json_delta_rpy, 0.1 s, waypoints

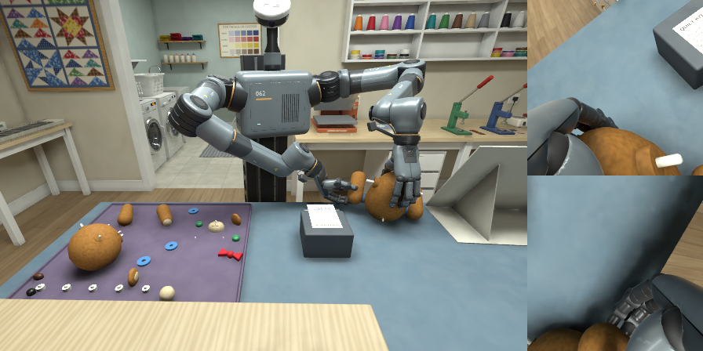R 417 161 58, 54 83 -12, -38 12 -92, 44, tips 17 16 124, 26 76 125, 6 76 125, -14 43 56. L 509 225 116, -39 7 -92, -90 18 40, 95, tips 11 9 122, 29 -101 125, 6 -105 124, -17 -99 121. Base. Camera 1068 -289 469, -88 21 -42, 24 97 -2

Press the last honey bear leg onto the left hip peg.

{"right": {"position": {"x": 8.3, "y": 10.1, "z": -3.5}, "rotation": {"roll": -0.6, "pitch": 0.1, "yaw": 0.1}, "grip": 0.30, "thumb": {"thumb_x": 7.0, "thumb_y": 48.9, "thumb_z": -21.0}, "index": {"index_x": -2.0, "index_y": -25.7, "index_z": -6.9}, "middle": {"middle_x": 0.0, "middle_y": -25.8, "middle_z": -9.3}, "ring": {"ring_x": 0.2, "ring_y": -0.4, "ring_z": 0.4}}, "left": {"position": {"x": -5.2, "y": 3.2, "z": -17.6}, "rotation": {"roll": -0.3, "pitch": 1.6, "yaw": -0.2}, "grip": 0.83, "thumb": {"thumb_x": 6.7, "thumb_y": -58.5, "thumb_z": -1.9}, "index": {"index_x": -2.0, "index_y": 31.6, "index_z": 1.9}, "middle": {"middle_x": 0.0, "middle_y": 19.6, "middle_z": 0.1}, "ring": {"ring_x": 0.0, "ring_y": 7.7, "ring_z": 1.1}}}
